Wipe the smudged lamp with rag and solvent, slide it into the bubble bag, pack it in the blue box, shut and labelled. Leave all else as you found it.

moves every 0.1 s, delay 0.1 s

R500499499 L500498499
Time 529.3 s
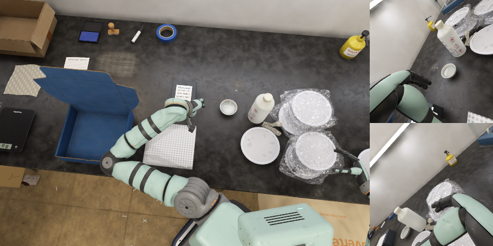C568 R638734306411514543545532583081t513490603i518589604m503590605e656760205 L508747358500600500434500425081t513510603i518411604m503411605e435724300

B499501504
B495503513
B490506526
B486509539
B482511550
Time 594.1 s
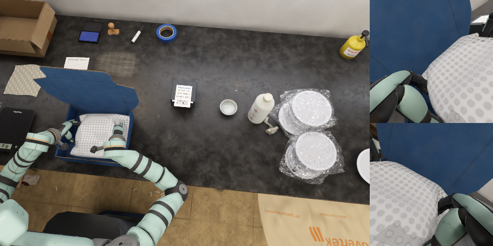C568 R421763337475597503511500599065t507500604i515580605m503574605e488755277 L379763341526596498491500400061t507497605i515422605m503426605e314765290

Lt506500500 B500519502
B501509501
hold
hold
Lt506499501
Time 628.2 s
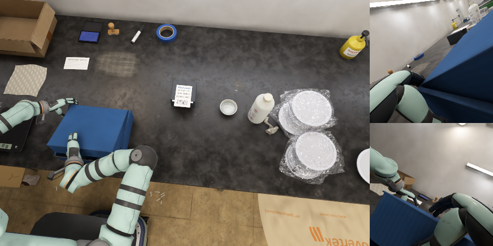C568 R381758328463581545510456589063t514500604i518576605m503575606e465708300 L362784377537593496437522425061t513497605i517423605m504424605e292728305

R501516500507500499500t498505501e500536498 Li501502500
R501518497509501499500t498506501e498540496
R501519496511501499500i500499500m500499500e497541494 Li501503501
R501515497509500499500t499511500i500494500m500496499e497530495 Li501503501
Rt500519500i500489500m500493499 Li501504501
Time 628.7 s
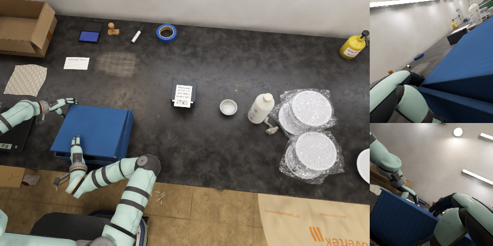C568 R381767327464575556510443582063t513500605i518575605m503576605e466727298 L362784377537593496438522425061t513497605i517423605m504424605e292728305

Rt500513500i500494500m500494499 Li501504500
Rt500504500i500501500m500497500 Li501504500
R502500500 Li501504500
hold
hold
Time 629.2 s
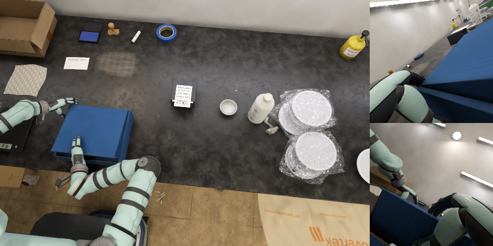C568 R381768327464574558509442581058t514503605i518571606m504576605e466730297 L362784377537593496438522425061t513497605i518424605m504424605e292728305

Rt499503500i500501500m499498500 Li501504500
Rt499502500i500502500
Rt499501500i500502500
Ri500502500m500499500
Rt500502500 Li501504501
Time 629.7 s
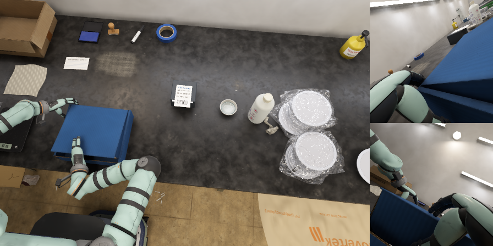C568 R381768327464574557509442581061t514501604i518573606m503576605e466730297 L362784377537593496438522425061t513497605i518424605m504424605e292728305

Rt499502500i500502500
R502496491496500501500e502509496 Li501505501
R502490477490500501500t499502501e507521491 Li501505500
R502489479485500502500t500503501i500499500m500497500e506521491
R501493490483500503500t499502500i500501500m500499500e504509496 Li500501500
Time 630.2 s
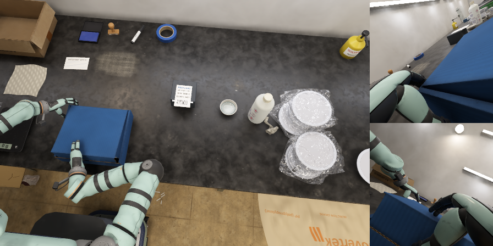C568 R382765321464579549510451587062t513501605i518575606m504576605e468734295 L362784377537593496437522425059t513497605i519427606m504424605e292728305

R501498497484500502500e501498500 Li500498500
R501501499487500501500i500501500 Li499498500
R500508499492500501500m499497500 Li499498500
R501514498 Li499498500
R501516498m499497500
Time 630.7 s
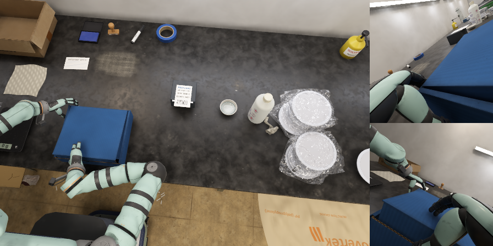C568 R382767319461587530511472595061t512503604i518576606m504577605e471736293 L362784377537593496437522425060t513497605i518426606m504424605e292728305

R501517499
R501515500m499497501e498505498
R501512500m500497501e498503499
R501507499e498503500
R501503499
